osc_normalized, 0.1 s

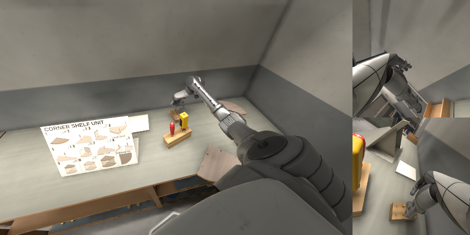R 682 -418 143, 3 6 -100, 57 82 7, 10, tips 17 32 122, 18 69 124, 6 46 80, -11 43 71. L 644 497 609, 69 32 -65, -68 -2 -73, 104, tips 9 10 133, 25 -112 135, 7 -113 135, -11 -113 131. Base. Head -33 45. Camera 125 -44 730, 59 -38 -72, -54 -84 0

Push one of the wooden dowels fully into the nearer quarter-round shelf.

[0.000, 0.000, -0.113, 0.000, 0.000, 0.000, 0.96, 0.001, 0.008, 0.000, 0.000, 0.000, 0.000, 0.000, 0.000, 0.000, 0.000, 0.000, 0.000, 0.000, 0.000, 0.000, 0.000, 0.000, 0.000, -1.00, 0.000, 0.000, 0.000, 0.000, 0.000, 0.000, 0.000, 0.000, 0.000, 0.000, 0.000, 0.000, 0.000, 0.000, 0.000, 0.000, 0.000]
